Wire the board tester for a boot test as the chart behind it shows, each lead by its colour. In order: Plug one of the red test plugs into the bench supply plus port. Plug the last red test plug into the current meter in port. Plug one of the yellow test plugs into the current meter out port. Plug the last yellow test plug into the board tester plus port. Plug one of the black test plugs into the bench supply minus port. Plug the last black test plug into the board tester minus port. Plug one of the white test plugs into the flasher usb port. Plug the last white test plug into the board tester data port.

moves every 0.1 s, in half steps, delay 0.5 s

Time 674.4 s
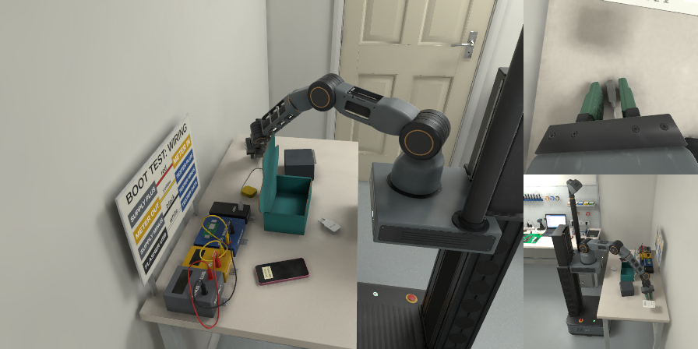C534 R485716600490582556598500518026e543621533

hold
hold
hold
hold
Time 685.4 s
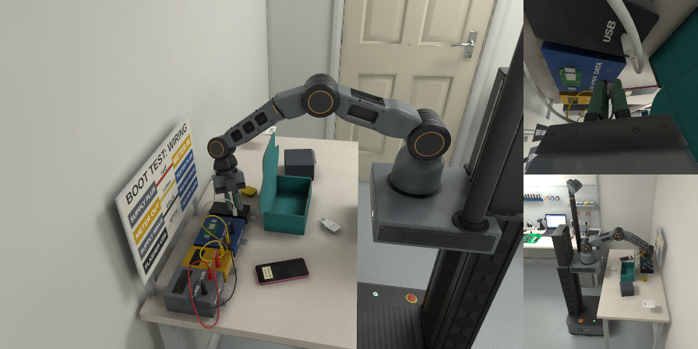C534 R466700489512592463595500531011e532610498

R497504501495494503500
R497510501491488503500
R499512502
R500510500
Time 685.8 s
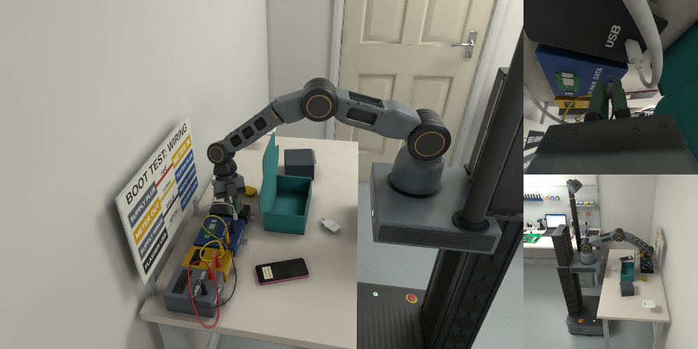C534 R466702489513592464595500532011e532611498

R500506500500500500500
R500508500
R500510500
R500514500
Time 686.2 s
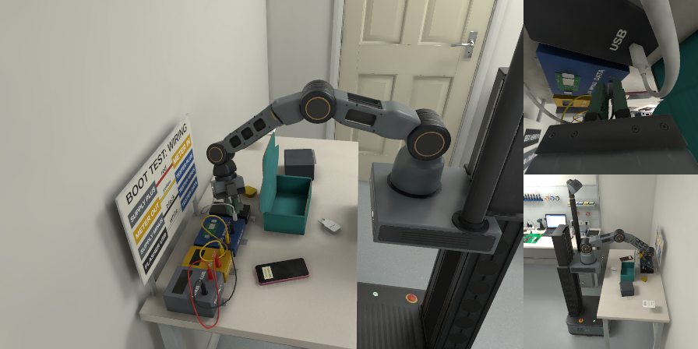C534 R466703489514591460593502537011e531613499

R502520501
R503524499
R503530499
R503534499
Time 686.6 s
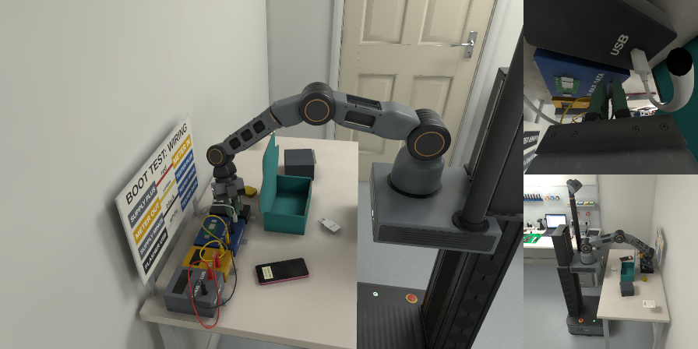C534 R466704489514591460593502537011e531614499

R501530498
hold
R501516498
R501508498
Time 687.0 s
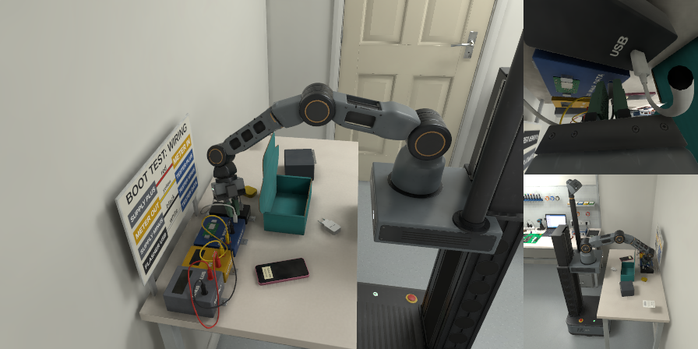C534 R466705490514590459593503537012e530615499

R501500498
R499496497
hold
hold
